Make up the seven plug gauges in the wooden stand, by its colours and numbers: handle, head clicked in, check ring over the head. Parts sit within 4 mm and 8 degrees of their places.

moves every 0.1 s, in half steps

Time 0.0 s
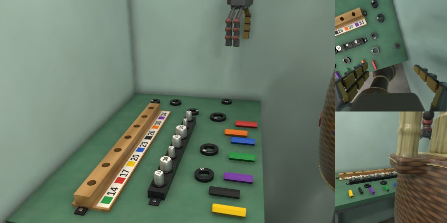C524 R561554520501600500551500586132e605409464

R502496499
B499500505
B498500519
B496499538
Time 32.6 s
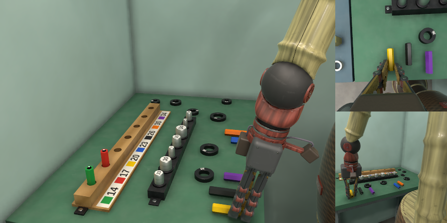C524 R536612378480598505525500597020e598453397

hold
R501496502500500500493
R501496502500500500504
hold
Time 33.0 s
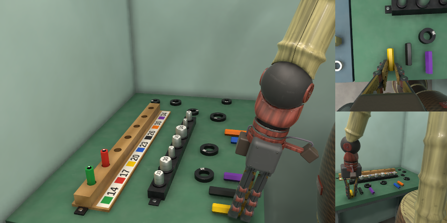C524 R536612378480598505525500597020e597453397

hold
R498460504497502499500
R492428509495504498500
R476414523486512492500
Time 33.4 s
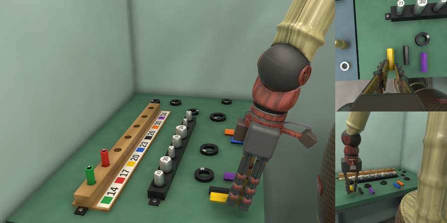C524 R534603380481598503527502596020e601449400

R465428536478518485500
R453450543472522484500
R450470542472524484500
R454482540472524484500
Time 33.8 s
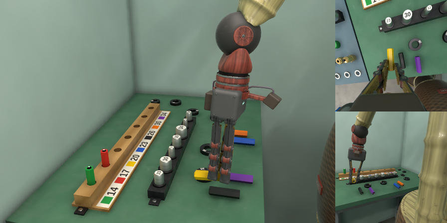C524 R525594387493599486543516589020e599446409

R454482540471524485500
R455482542471524485500
R455482542471524485500
R455484542472524484500
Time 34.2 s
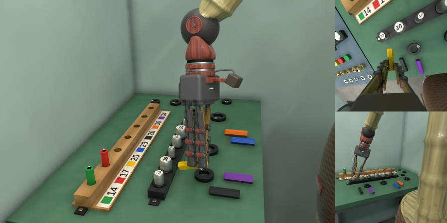C524 R515591395500594466560527575020e590450418

R455484542472524484500
R455484542472524484500
R455484542471524485500
R456484541471524485500
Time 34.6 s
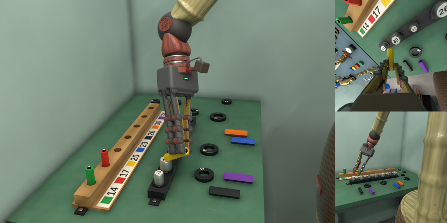C524 R505588404504585447575532557020e579457427

R456484541471524485500
R454484540471524485500
R454482540471524485500
R454482540472524484500
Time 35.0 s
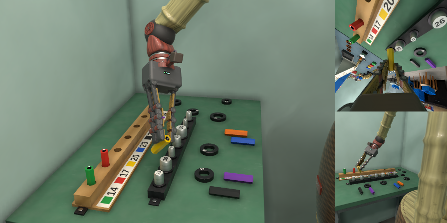C524 R495585412503571430587532537020e570466438

R454484540472524484500
R454484540471524485500
R455484542471524485500
R455482542471524485500
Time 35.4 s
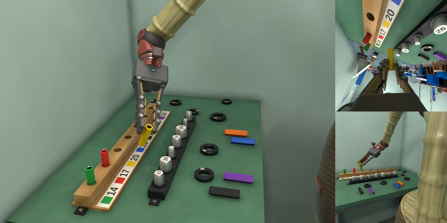C524 R484582420498556417595526516020e563476448

R454482540471524485500
R454482540471524485500
R454484540471524485500
R454484540471526485500
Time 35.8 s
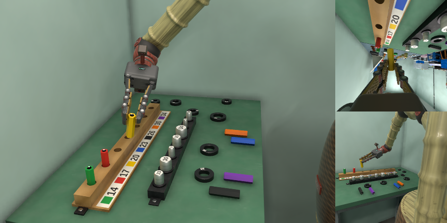C524 R474579429489538408599516495020e558486457

R454488540471526485500
R453506538471524485500
R458526535473522485500
R472546523482516489500
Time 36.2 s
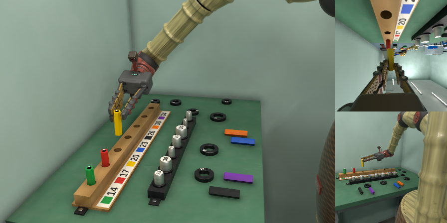C524 R464582437478522405597502478020e554499464

R487550510491510496500
R498538501497504499500
R502518499
hold
